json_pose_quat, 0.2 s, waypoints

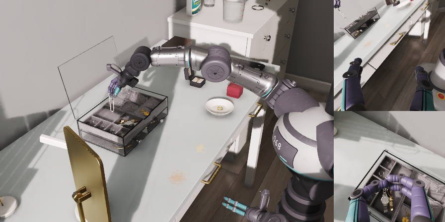R 536 -366 177, 61 -22 -76, -19 -97 13, 0, tips 0 -6 84, 8 3 85, -8 3 85. L 260 80 53, 10 -89 -45, -89 11 -44, 83, tips 0 50 96, 8 -49 97, -8 -49 97. Camera 608 676 809, -20 -80 -56, -97 25 -1
{"right": {"position": [0.536, -0.366, 0.177], "rotation": [0.093, 0.937, -0.068, 0.331], "gripper": 0.000, "thumb": [0.000, -0.006, 0.084], "index": [0.008, 0.003, 0.085], "middle": [-0.008, 0.003, 0.085]}, "left": {"position": [0.260, 0.080, 0.053], "rotation": [0.240, 0.473, -0.706, 0.469], "gripper": 0.083, "thumb": [0.000, 0.050, 0.096], "index": [0.008, -0.049, 0.097], "middle": [-0.008, -0.049, 0.097]}}

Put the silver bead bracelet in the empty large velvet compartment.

{"right": {"position": [0.549, -0.401, 0.170], "rotation": [0.107, 0.909, -0.104, 0.388], "thumb": [0.000, -0.003, 0.082], "index": [0.008, 0.000, 0.084], "middle": [-0.008, 0.001, 0.084]}}
